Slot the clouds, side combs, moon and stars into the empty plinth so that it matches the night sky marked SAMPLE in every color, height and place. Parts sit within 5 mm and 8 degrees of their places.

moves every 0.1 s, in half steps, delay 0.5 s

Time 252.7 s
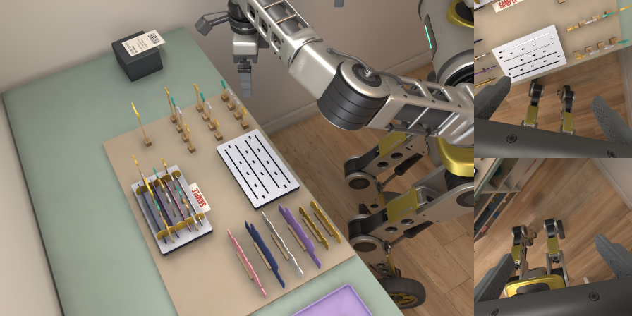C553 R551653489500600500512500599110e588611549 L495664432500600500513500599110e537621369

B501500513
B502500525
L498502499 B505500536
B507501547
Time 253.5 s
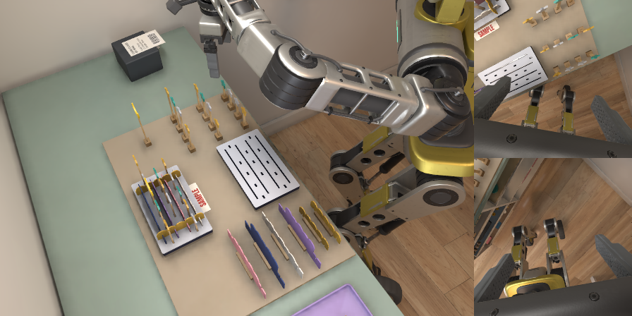C553 R542653496500600500519500598110e584610555 L482664443500600500520500598110e514621381

B510500577
B510501577
L501500498 B509501576
B509501572
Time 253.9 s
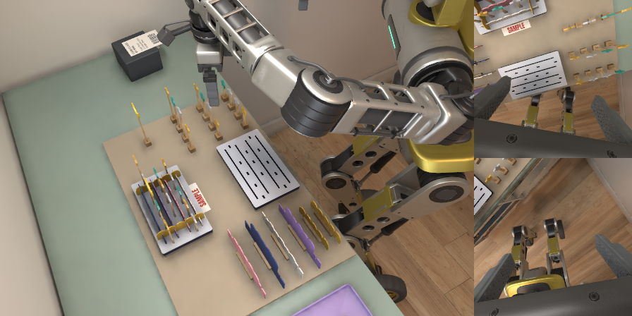C553 R529653484500600500501500600110e562610549 L480664420500600500502500600110e522621367

B508501566
B508500559
B506500550
L499500502 B505500540
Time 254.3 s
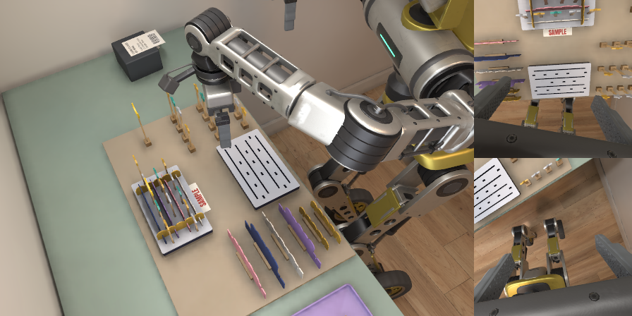C553 R517653465500600500478500598110e534610537 L483664392500600500479500598110e537621350

B504500529
L499500502 B502500517
R501500503 L498500503
R501500503
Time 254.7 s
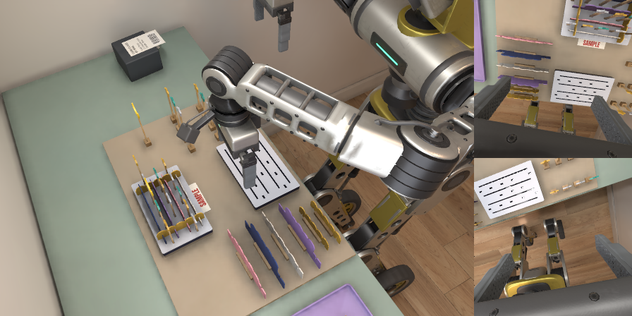C553 R510653448500600501460500592110e512610521 L491664370500600500460500592110e553621338

hold
hold
hold
hold
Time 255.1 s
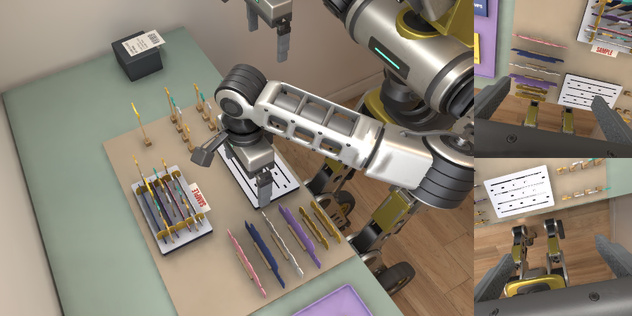C553 R508653441500600500453500588110e503610512 L495664362500600500453500588110e560621334

R495502504500504500460 L502504501500496500460
R488506507500510500460 L504508500500490500460
R480510513500520500460 L507516500500480500460
R474512519500528500460 L510522499500472500460
R466516523500534500460 L512528500500466500460
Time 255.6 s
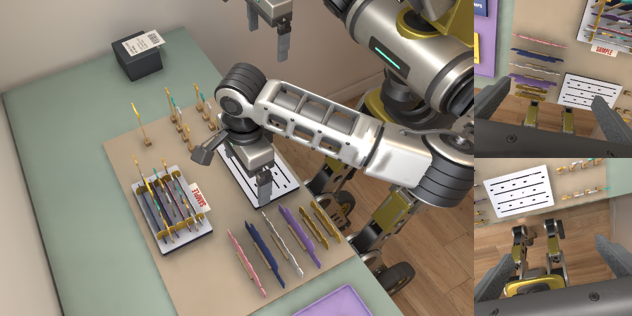C553 R508653441500600500453500588110e503610512 L495664362500600500454500589110e560621334

R463516524500536500483 L512528500500464500483
R463516524500536500500 L513528501500464500500
R465516525500536500500e506514520 L513528501500464500500
R465518525500536500500e508512522 L514528500500464500500
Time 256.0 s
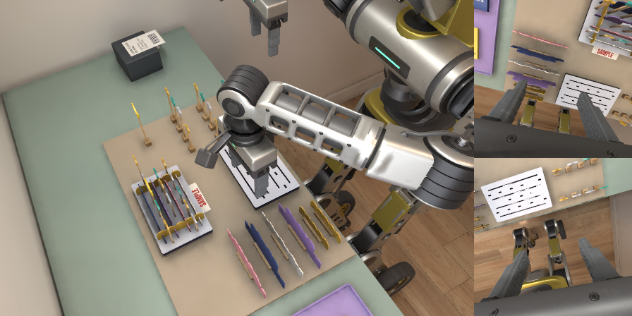C553 R506654443500600500460500592066e503612514 L496666362500600500447500585066e561622334

R463516524500536500500 L512528500502464501500
R463516524500538500500 L512528500500464500500
R464518522502536501500 L512528500500464500500
R465518525502536501500 L513528501500464500500
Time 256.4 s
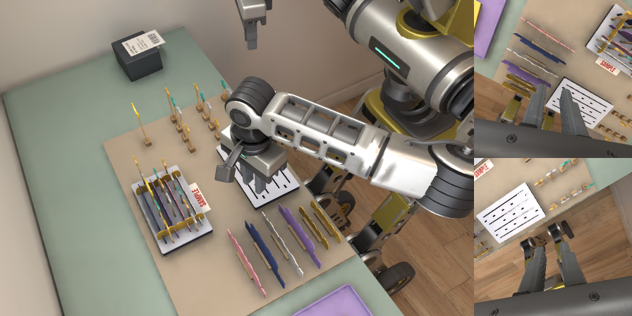C553 R498658448500600500485500599020e503616519 L498672363500600500427500568020e563623331

R465518525500536500500 L512530500501464498500e509500494
R466518523499536502500 L512530500500464500500
R464518522499536502500 L512528500500464500500
R464518522500536500500 L512528500502464501500
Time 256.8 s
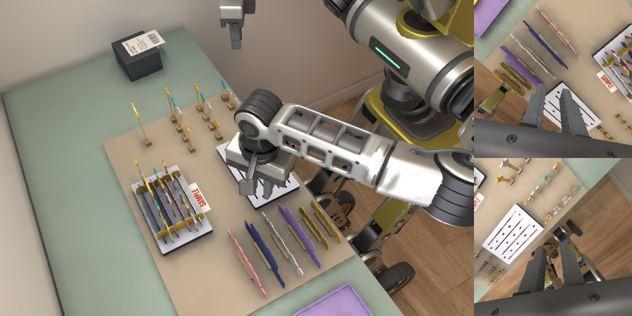C553 R490661453501600500513500599020e504620523 L501678363500600500411500546020e565624329

R463518524500536500500e505508510 L512530500500464500500
R463518524500536500500 L512530500500464500500
R465516525500536500500 L512528500500464500500
R465518525502536501500 L512528500500464500500
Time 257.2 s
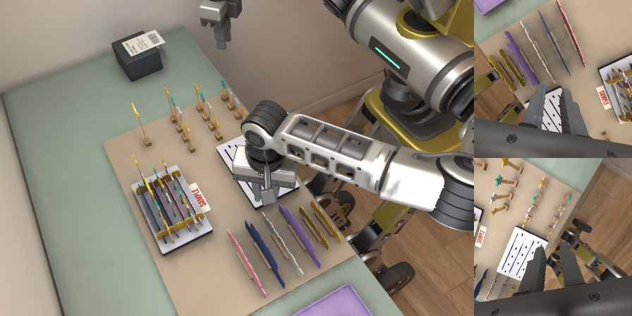C553 R483665458500600500540500592020e504623526 L504685363500600500402500520020e566625327

R463516524502536501500 L511528502500464500500
R466514523500534500500 L512528500500466500500
R470516521500530500500 L510526499500470500500
R476518515500524500500 L507526500500476500500
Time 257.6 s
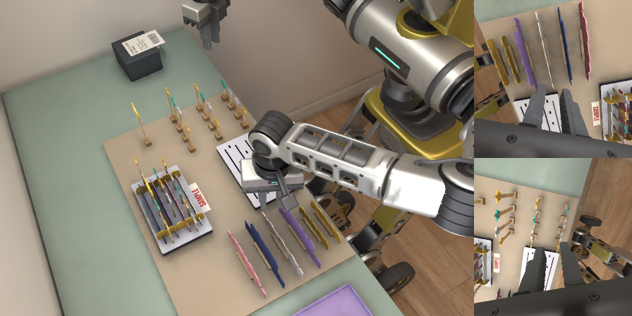C553 R475669464500600500563500578020e505626528 L506691363500600500400500493020e567626326

R484520511500518500500 L504526500500482500500
R491524506 L503526499e497504501
R496524502 L502524501
R500514500 L500514500500500500500
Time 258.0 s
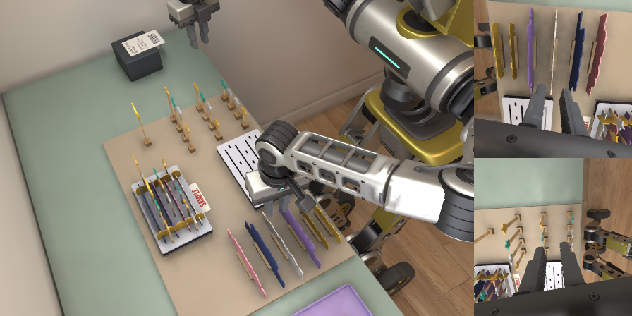C553 R467673469500600500581500558020e505628529 L509697363500600500406500466020e568628325

R501504498 L500506500
hold
R500500500
L500502500
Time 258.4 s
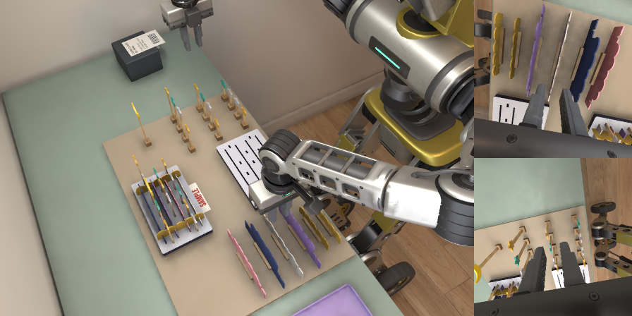C553 R463677471501600500589500546020e505630530 L510703363500600500411500454020e568629324

L498512499
L498528499
L496544500
L496554500
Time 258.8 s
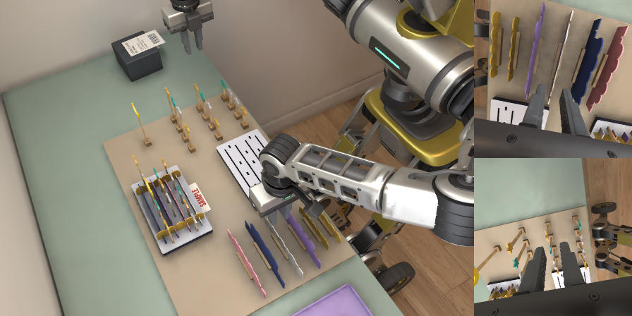C553 R463679471500600500588500547020e505631530 L510705363500600500411500454020e567630324

L496556500
L498554499
L500544500
L500530500
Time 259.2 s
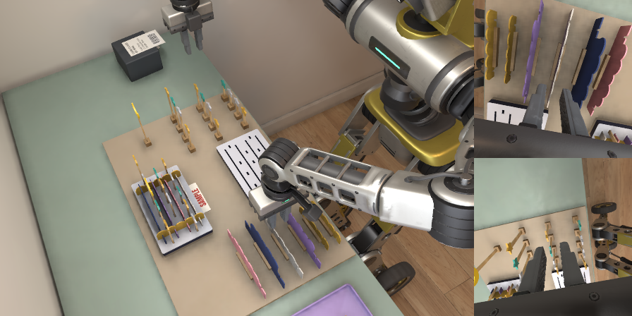C553 R463679471500600500588500547020e505631530 L510709363500600500411500454020e567631324

L500514500
L500506500
hold
hold
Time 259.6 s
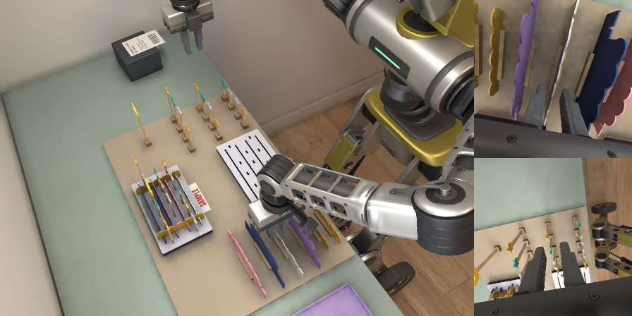C553 R463679471500600500588500547020e505631530 L509721363500600500411500454020e564637325

L500500500502500501480
hold
hold
hold
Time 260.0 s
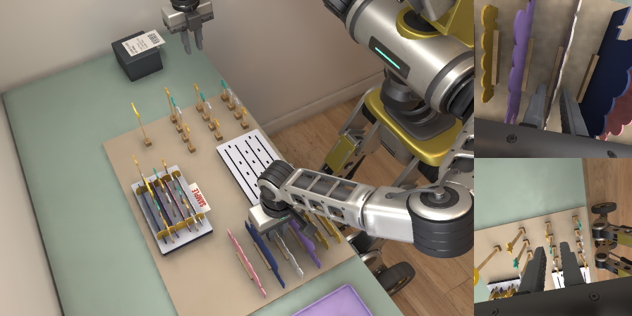C553 R463679471500600500588500547020e505631530 L509724363500600500411500454020e563640325

L500498500
L500484500
L500466504e502476504
Re497508501 L499448523498500499500
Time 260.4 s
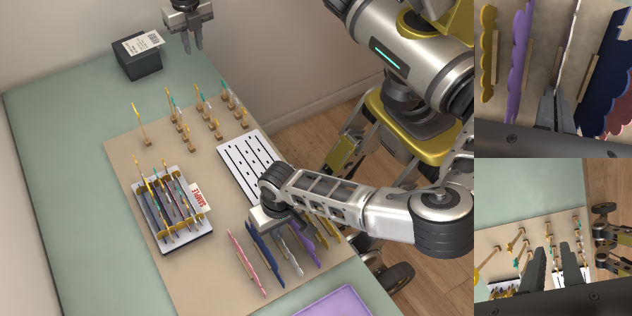C553 R463679471500600500588500547020e505631530 L509724363500600500411500454002e563640325

L500436548
R499502502500502500500 L498432570
R500500500 L497438586498500499500
L498458599
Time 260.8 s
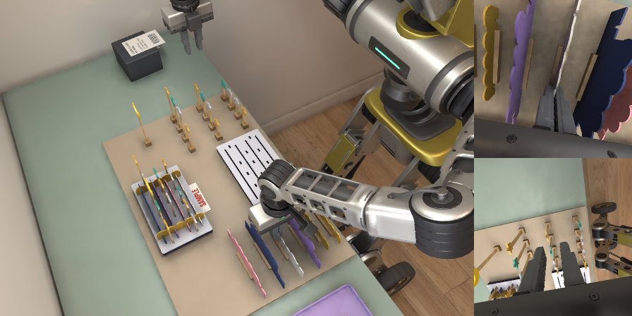C553 R463679471500600500588500547020e505631530 L509722363500600500411500454002e563639324

L497480608498500499500
L496500609
L496514609e446500580
L497526608500500500500
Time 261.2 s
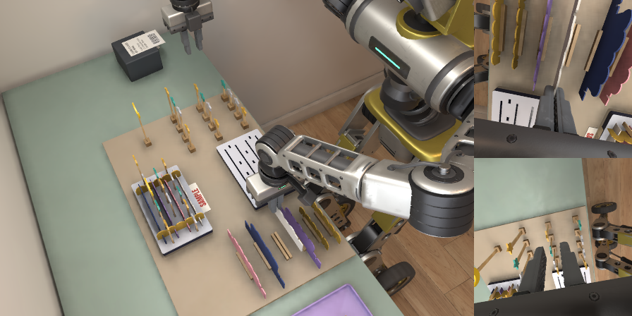C553 R463679471500600500589500546020e504632530 L509708374500600499411500454002e561631329

L499534602498500499500
L497538586
L497538564
L499534535
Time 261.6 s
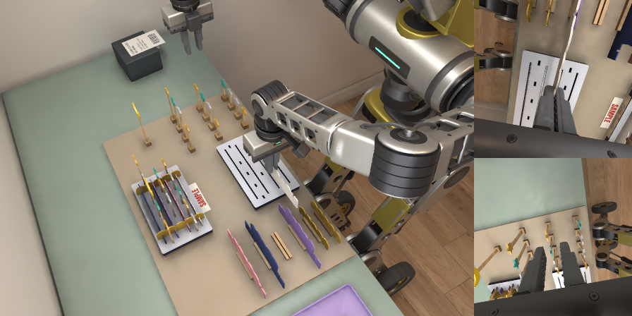C553 R463679471500600500589500546020e504632530 L508705398501600498411500454002e551628342

L500526512
L499514502
hold
hold
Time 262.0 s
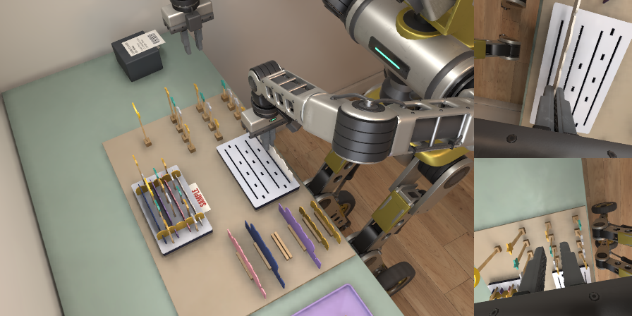C553 R463679471500600500589500546020e504632530 L507712418502600497411500454002e541631359

hold
L501504498500502500500
L500508496
L500508496
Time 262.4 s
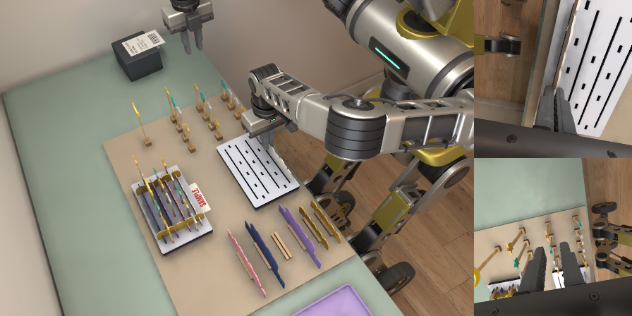C553 R463679471500600500589500546020e504632530 L507717421501600497411500454002e538635363

L499506497
L497504498
L494502498
L500500500
L507502504
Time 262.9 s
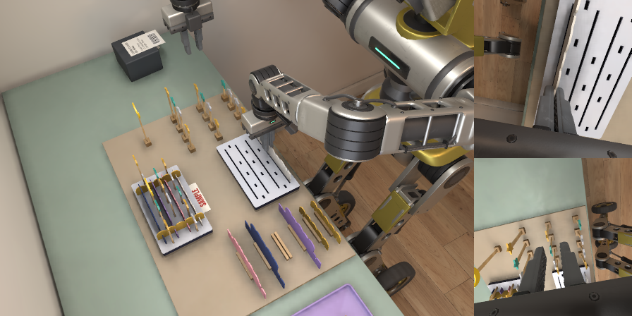C553 R463679471500600500589500546020e504632530 L507718420501600497411500455002e538635363

L503504507
L496504507
L495504504503500499500
L500504500505500503500
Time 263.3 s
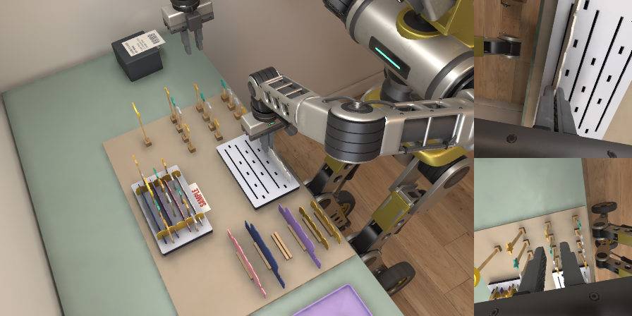C553 R463679471500600500589500546020e504632530 L507718420502600498411501455002e538636363

hold
hold
hold
L498504499
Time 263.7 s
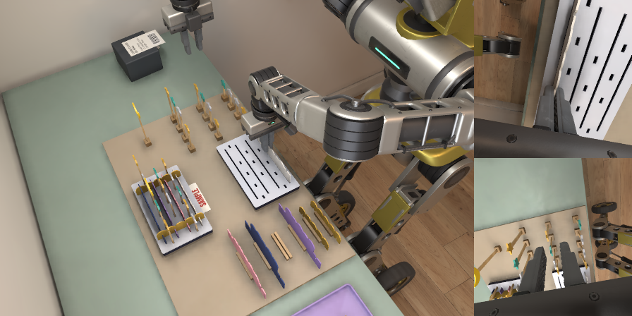C553 R463679471500600500589500546020e504632530 L507719421501600497411500454002e538636364

L498510499
L500510500
L500506500502500501500
hold
L501500498500500500518
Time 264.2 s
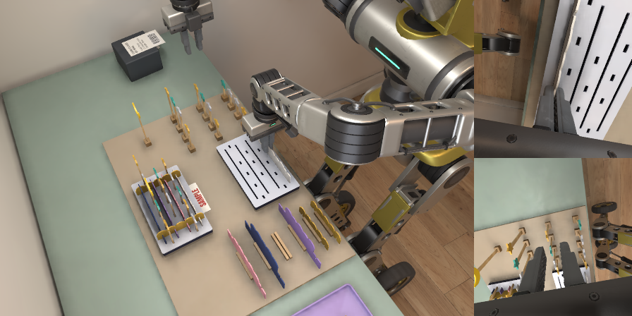C553 R463679471500600500589500546020e504632530 L507720421500600499411500455002e538636363

hold
L500500500
hold
L500498500
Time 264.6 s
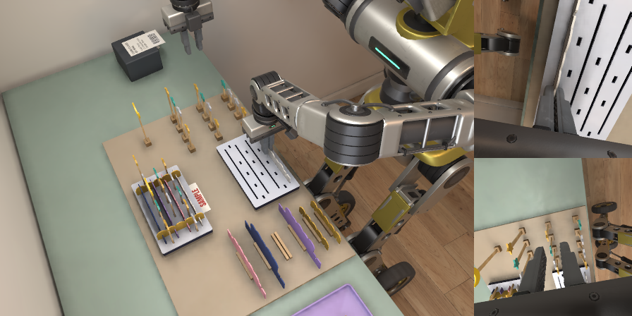C553 R463679471500600500589500546020e504632530 L507721421500600500411500454002e538637363

L500488500
L500474500
L500460500
L499454497
L498464489
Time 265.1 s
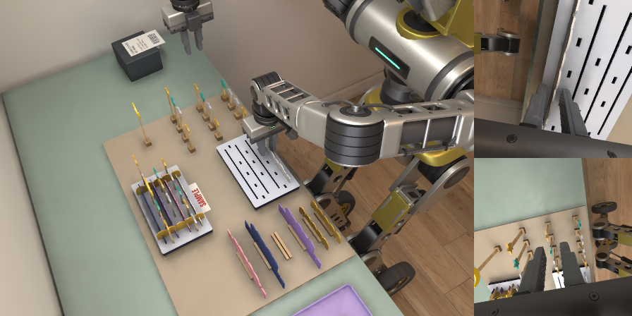C553 R463679471500600500589500546020e504632530 L507721421500600500411500454020e538637362

L493476474
L487484451
L481486426
L476488408
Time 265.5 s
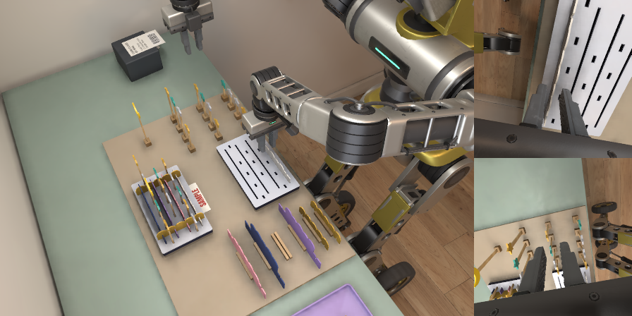C553 R463679471500600500589500546020e504632530 L507716421499600500411499454020e539635362

L473488402
L473488402e531496449
L474488400
L474488400
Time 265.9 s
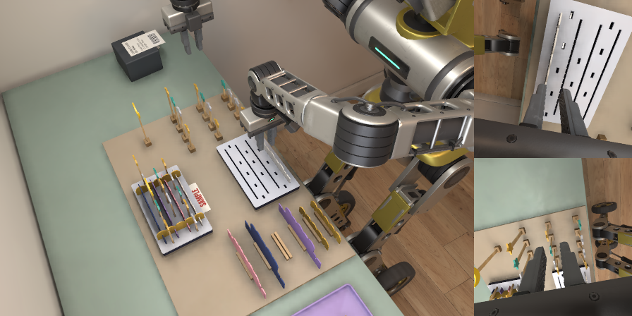C553 R463679471500600500589500546020e504632530 L505710415500600500411500454020e541632357

L474490400
L473490402
L473490402
L475500406
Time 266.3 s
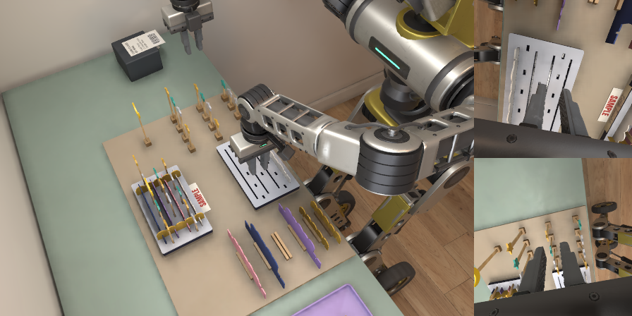C553 R463679471500600500589500546020e504632530 L500707394500600500411500454020e548631344

L479514415
L484530437
L488542459
L493538481
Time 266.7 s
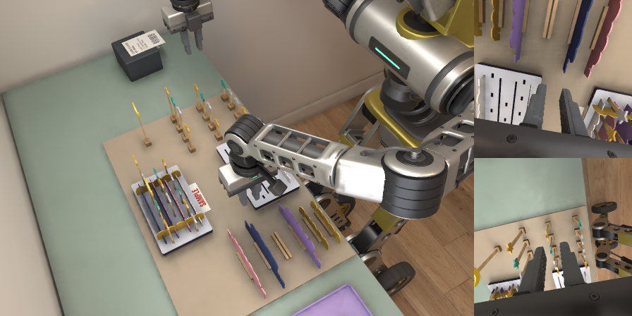C553 R463679471500600500589500546020e504632530 L494705373500600500411500455020e554633335

L499528494
L500514500
hold
hold
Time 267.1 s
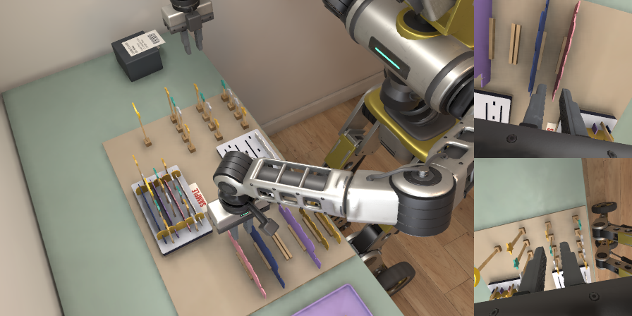C553 R463679471500600500589500546020e504632530 L490707355500600500411500454020e556637331

hold
L499514502
L499530502
L500534500
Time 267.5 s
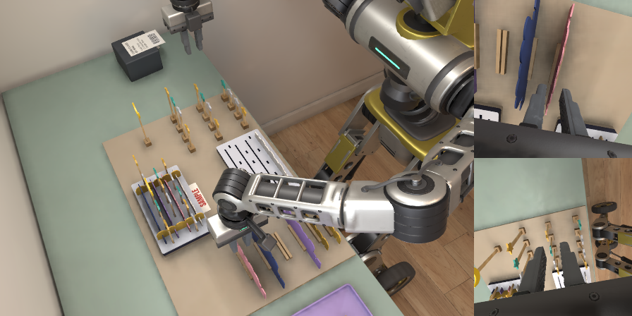C553 R463679471500600500589500546020e504632530 L489714352500600500411500455020e556641331

L500528500
L500518500
hold
hold
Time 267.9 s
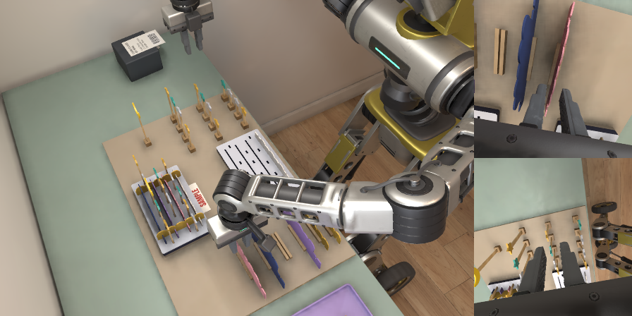C553 R463679471500600500589500546020e504632530 L489716353500600500411500455020e555641331

L500500500500498500480
hold
hold
hold
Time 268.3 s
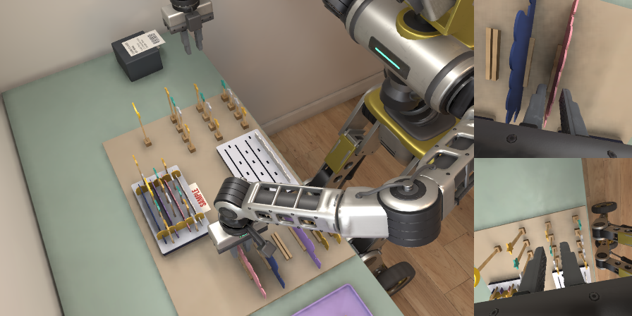C553 R463679471500600500589500546020e504632530 L489721353500600500411500454020e555644331

L500498500e499494502
L500484500e502484501
L501466503
L502440511
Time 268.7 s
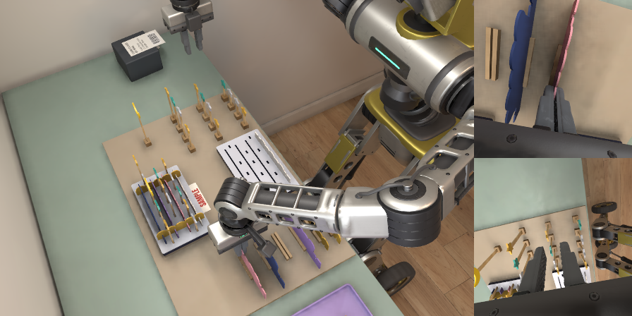C553 R463679471500600500589500546020e504632530 L489721353500600500411500454002e555644331

L505418525
L508414550
L513426572498502499500
L517456592
L518484605499500497500
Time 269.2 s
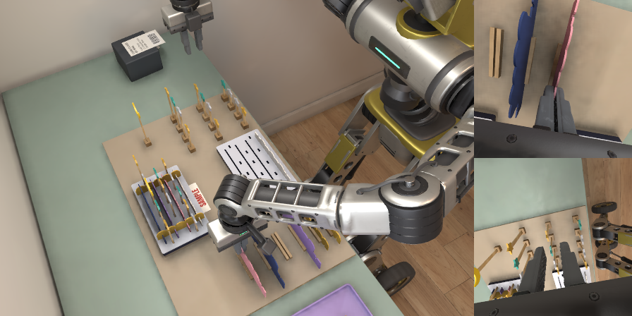C553 R463679471500600500589500546020e504632530 L489717353500600500411500454002e555642332

L519498610e470482547
L519504610498500499500
L519514610
L519526607
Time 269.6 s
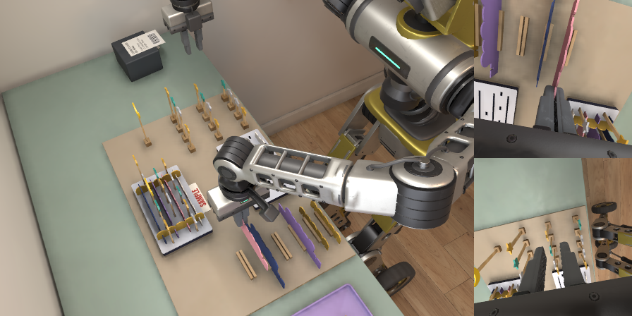C553 R463679471500600500589500546020e504632530 L491700363500600499411499454002e555632334

L518536605500500500500
L517540599498500499500
L515542584
L511542564
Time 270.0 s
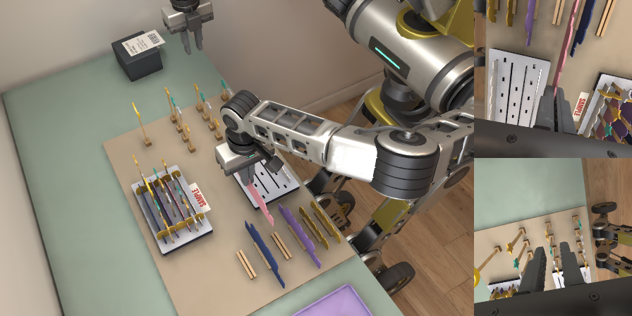C553 R463679471500600500589500546020e504632530 L495699386501600498411500454001e550628343

L506536535
L502528511
L500514500
L500504500
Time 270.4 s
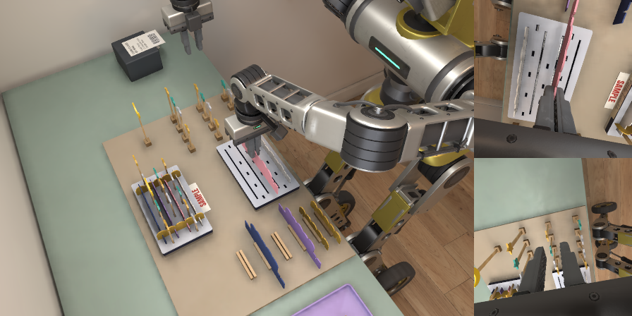C553 R463679471500600500589500546020e504632530 L499705409501600497411500454001e542630357

hold
hold
L500504500
L500508500
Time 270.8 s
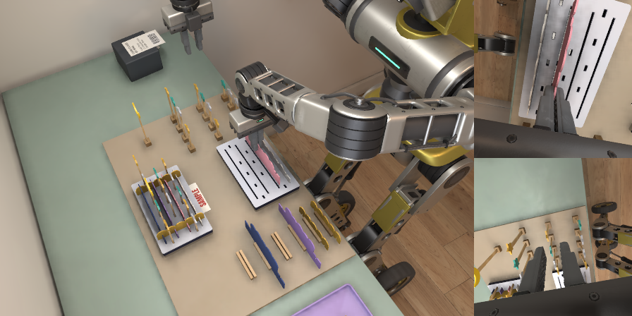C553 R463679471500600500589500546020e504632530 L500713417501600497411500454001e538635363

L500508500
L500506500
L503504502
L505502503
L500500500
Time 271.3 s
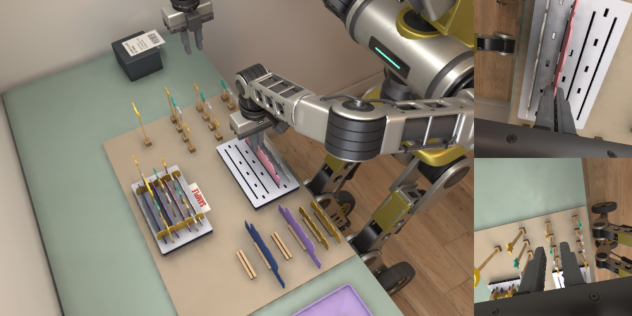C553 R463679471500600500589500546020e504632530 L500714417501600497411500454001e538635363

L493500496
L494502498
L498504503
L501506503503500502500
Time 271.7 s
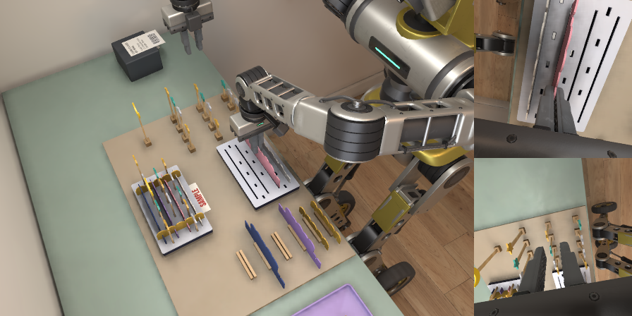C553 R463679471500600500589500546020e504632530 L500716418501600497411500454001e538636363

L502506501505500503500
hold
L500502500502500501500
L500500500
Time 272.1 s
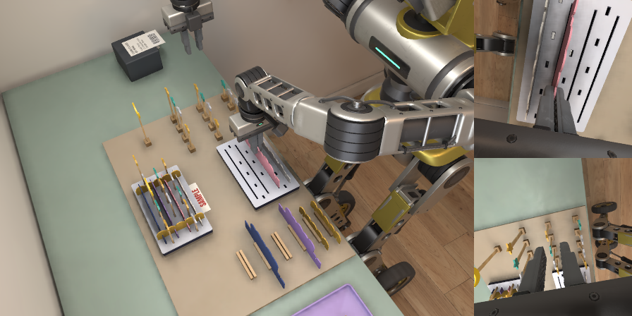C553 R463679471500600500589500546020e504632530 L500716417502600497411500454001e538636363

hold
hold
L500504500
L500508500
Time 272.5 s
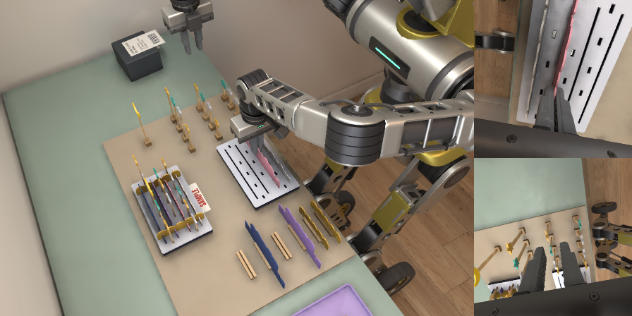C553 R463679471500600500589500546020e504632530 L500717418500600499411500454001e538637362

L501508498
L501506498
hold
L500502500502500501519
hold
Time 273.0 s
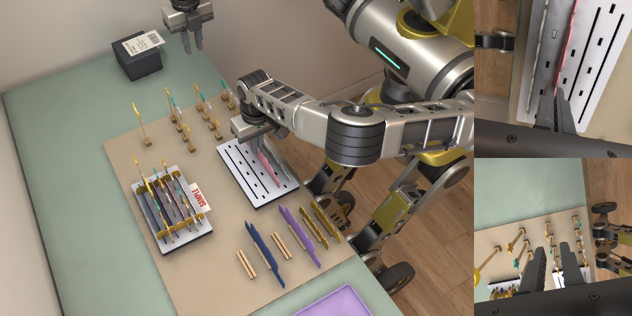C553 R463679471500600500589500546020e504632530 L500717418500600500411500454001e538637362

L500500500500500500500
L500500500
L499498502
L500486500
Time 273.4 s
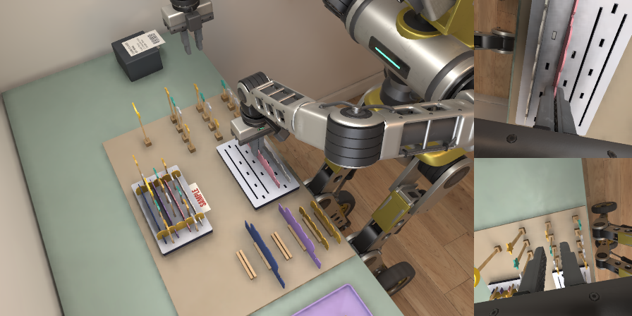C553 R463679471500600500589500546020e504632530 L500718417500600500411500454001e538637362

L500472500
L500460500
L501454498e508470498
L505460489
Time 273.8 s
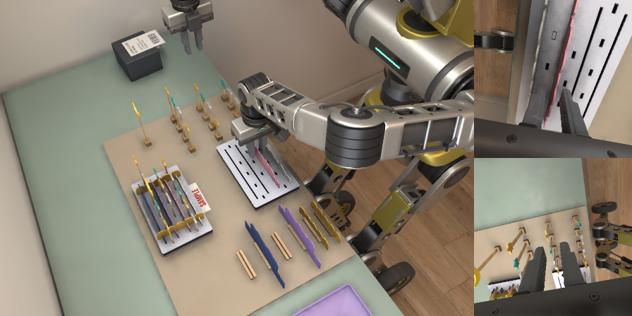C553 R463679471500600500589500546020e504632530 L500718417500600500411500454020e538637362

L511472472
L520480446
L528480423
L532480409
